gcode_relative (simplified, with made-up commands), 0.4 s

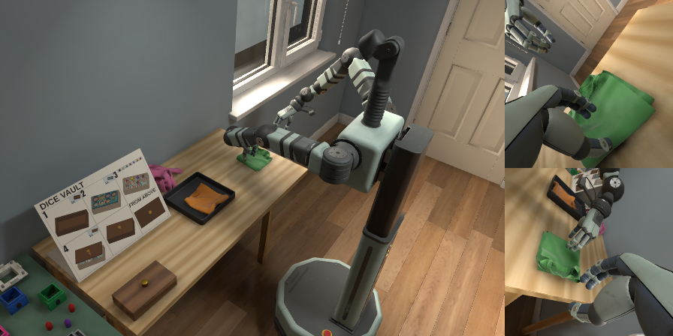R 519 -230 124, 6 14 -99, 51 84 15, 29, tips 12 18 104, 20 60 105, 5 60 105, -8 34 56. L 566 -33 44, 0 -5 -100, 9 99 -5, 40, tips 13 -13 105, 20 -66 105, 5 -66 106, -8 -34 55. Base. Camera -263 1276 1194, 41 -67 -62, -82 -57 8

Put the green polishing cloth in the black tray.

T1 G91 G1 X1.1 Y0.2 Z-1.0 A0.0 B0.0 C0.0 S30.0
T2 G91 G1 X-0.8 Y2.9 Z-0.3 A0.0 B0.0 C0.0 S39.9
